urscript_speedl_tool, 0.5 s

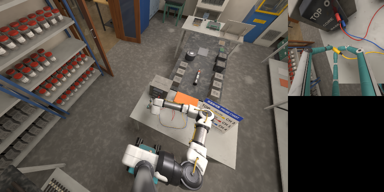R 72 1054 492, -7 81 58, 8 58 -81, 18, tips 0 -20 200, 11 7 199, -13 5 199. Base. Camera 1195, 0 87 49, 100 0 0

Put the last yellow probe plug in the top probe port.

speedl(in_tool([0.075, -0.063, -0.029, 0.00, 0.39, 0.56]), a=5)
rq_move(251)
set_thumb([0.000, 0.000, 0.000])
set_index([0.000, 0.000, 0.000])
set_middle([0.000, 0.000, 0.000])
set_base([0.000, 0.000, 0.000])
